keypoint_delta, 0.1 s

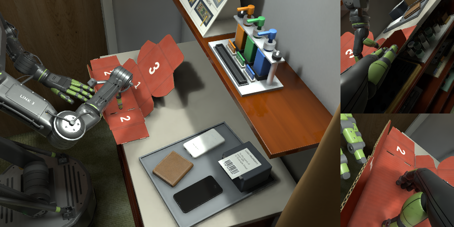R -192 963 1002, -1 100 1, -18 -1 98, 79, tips 15 0 125, 21 94 125, 4 94 125, -12 95 122, -27 96 107. L -384 968 970, 29 95 -8, -92 30 25, 30, tips 56 -104 75, 27 -144 97, 4 -153 102, -21 -150 90, -39 -121 87. Base. Camera 1781, 1 72 69, 100 -1 0

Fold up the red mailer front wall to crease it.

R499507500501498493498500501t499501500i501500500m500504501r500500500l500500500 L466503503510499497517490498t500500500i500500500m500500500r501503504l500498497 B500500500
